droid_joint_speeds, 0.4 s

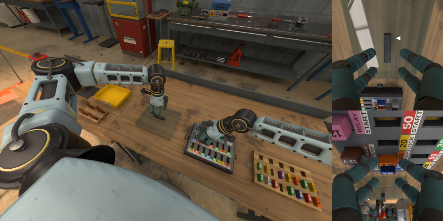R joints 89 33 -110 106 -84 46 63, 417 2 70, -3 45 -89, -100 -6 0, 34, tips 18 -25 132, 19 26 131, -19 21 131, -19 -24 131. L joints 91 63 -100 116 -94 81 57, 424 242 113, 0 0 -100, 100 6 0, 38, tips 19 27 131, 19 -27 131, -19 -27 131, -19 27 131. Torso joints 776. Base. Camera 120 36 589, 54 29 -79, 47 -88 0

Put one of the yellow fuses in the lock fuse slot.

[0.08, 0.62, 0.04, 0.25, 0.18, 0.19, -0.43, 0.69, 0.000, 0.000, 0.000, 0.000, -0.003, 0.000, 0.000, 0.003, 0.000, 0.000, 0.000, 0.000, 0.00, 0.00, 0.00, 0.00, 0.00, 0.00, 0.00, 0.66, 0.000, 0.000, 0.000, 0.000, 0.000, 0.000, 0.000, 0.000, 0.000, 0.000, 0.000, 0.000, 0.000, 0.000, 0.000, 0.000]
